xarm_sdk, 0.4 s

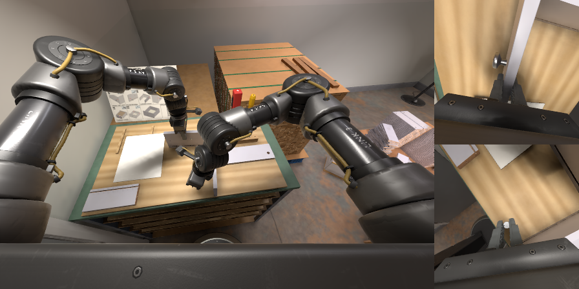R 364 94 995, 11 38 -92, 97 -25 1, 12. L 601 162 977, 0 0 -100, -100 -6 0, 16. Base. Head 0 52. Camera 126 1 1515, 61 0 -79, 0 -100 0
right.set_servo_cartesian([364.2, 94.4, 994.6, 179.3, -23.0, 75.6])
right.set_gripper_position(96)
left.set_servo_cartesian([600.7, 161.8, 976.5, 179.8, -0.1, -86.7])
left.set_gripper_position(121)
base.move(0.0, 0.0, 0.0)
head.move(0.0, 52.1)

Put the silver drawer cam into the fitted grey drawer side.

right.set_servo_cartesian([355.6, 56.3, 1081.5, 172.1, -26.5, 111.3])
right.set_gripper_position(0)
left.set_servo_cartesian([600.5, 161.5, 977.3, 179.8, -0.2, -86.7])
left.set_gripper_position(0)
